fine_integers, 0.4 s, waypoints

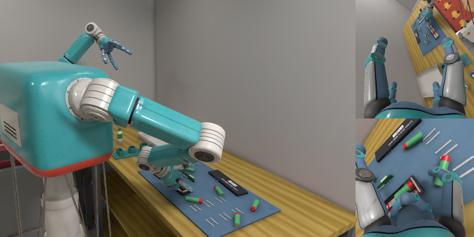R 394 -246 46, 70 -20 -68, -68 8 -72, 67, tips 0 -98 106, 43 0 123, 0 -17 79, -44 0 123. L 459 297 507, 14 -81 -57, -97 0 -25, 126, tips 0 73 123, 73 0 123, 0 -73 123, -73 0 123. Camera -360 -981 619, 67 69 -27, 72 -69 1
39408,-24583,4594,-16368,19399,-9144,6710,0,-9753,10570,4315,0,12320,0,-1703,7901,-4392,0,12313,45945,29738,50722,16040,-18256,10814,12610,0,7272,12312,7281,0,12307,0,-7281,12307,-7281,0,12308

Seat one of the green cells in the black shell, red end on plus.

39456,-24508,3245,-16427,19384,-9142,6691,0,-9803,10519,4374,0,12311,0,-1698,7892,-4350,0,12311,45951,29736,50717,16034,-18256,10807,12610,0,7274,12311,7282,0,12307,0,-7282,12307,-7282,0,12307
